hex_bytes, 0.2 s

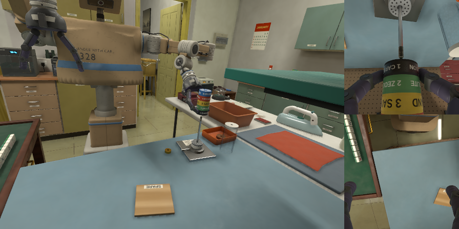R -351 72 527, 0 100 0, 95 0 33, 126, tips 0 -74 146, 0 74 147. L 144 219 672, 37 71 -60, 85 0 52, 41, tips 0 29 145, 0 -29 146. Base. Camera 425, 3 35 94, 100 -8 0

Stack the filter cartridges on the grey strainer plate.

80080080080080080000080080080080080080082F808834800800800C9C800800800800800800800800800
